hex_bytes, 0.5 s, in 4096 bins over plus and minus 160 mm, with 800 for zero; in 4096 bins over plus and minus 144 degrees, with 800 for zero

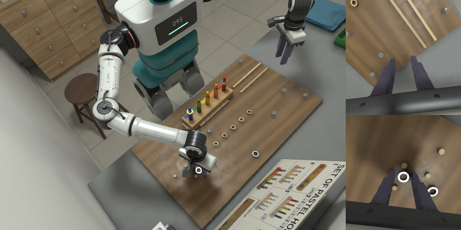R -22 932 314, 0 100 0, -84 0 54, 40. L 362 796 746, 0 100 0, -21 0 98, 36. Base. Camera 970, -11 84 53, 99 14 0

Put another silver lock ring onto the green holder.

8048018318057FD800DCB800800800800800800B8A800800800
